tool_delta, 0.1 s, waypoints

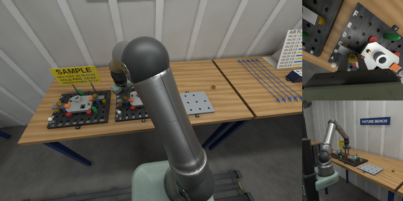R -160 572 485, 0 100 0, 73 0 69, 28. Base. Camera 665, 0 78 63, 100 0 0

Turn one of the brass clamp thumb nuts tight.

R500500500500500471510 B500500500
